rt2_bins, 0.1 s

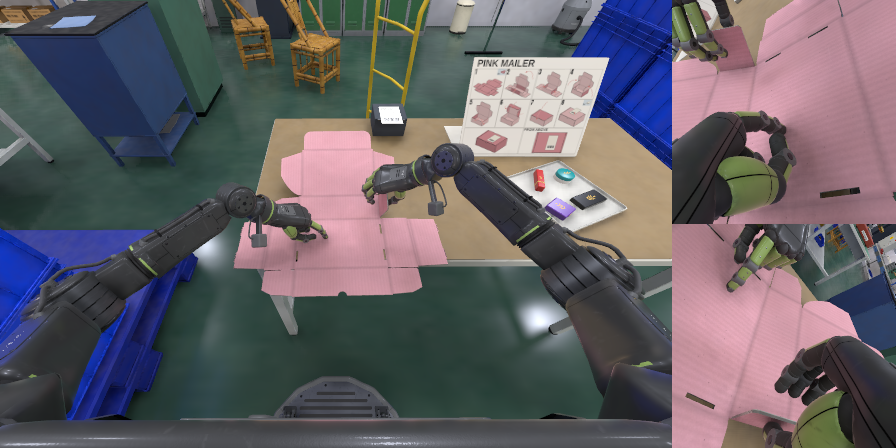R 583 -127 870, 29 2 -96, 16 98 7, 31, tips 16 29 122, 21 73 124, 4 77 124, -12 76 122, -28 78 109. L 498 92 806, 1 -6 -100, -37 93 -6, 0, tips 33 -78 95, 29 -110 121, 6 -40 64, -10 -38 58, -22 -38 54. Base. Head 0 52. Camera 96 -1 1393, 61 0 -79, 0 -100 0

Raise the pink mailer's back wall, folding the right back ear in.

0 127 127 128 125 126 135 177 128 130 128 128 127 128 128 128 128 128 128 128 128 128 128 128 128 128 128 128 128 255 128 128 128 128 128 128 128 128 128 128 128 128 128 128 128 128 128 128 128 128
